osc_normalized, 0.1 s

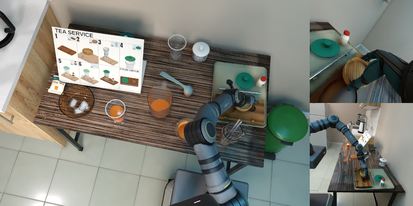R 564 -70 69, 21 5 -98, 18 -98 -1, 78, tips 12 -6 104, 18 84 105, 3 85 105. Base. Camera -22 226 1363, 36 8 -93, 20 -98 -1

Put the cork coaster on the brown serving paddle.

[0.000, 0.000, 0.000, 0.000, 0.000, 0.000, -0.57, 0.000, 0.000, 0.000, 0.000, 0.000, 0.000, 0.000, 0.000, 0.000, 0.000, 0.000, 0.000]
